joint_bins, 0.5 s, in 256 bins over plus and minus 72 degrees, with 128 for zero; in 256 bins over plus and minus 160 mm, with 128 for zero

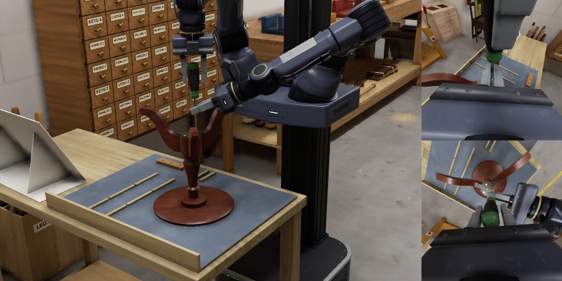R joints -49 56 -43 56 15 84 158, 542 25 421, -1 -1 -100, -63 78 0, 41. L joints 35 51 47 107 43 10 -117, 542 23 327, 42 -80 -42, -88 -47 0, 5. Torso joints 577. Base. Camera 1725 1027 848, -72 -58 -37, -62 79 -3

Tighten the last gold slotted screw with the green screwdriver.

136 122 149 129 110 125 38 95 128 128 128 128 128 128 128 0 128 128 128 128
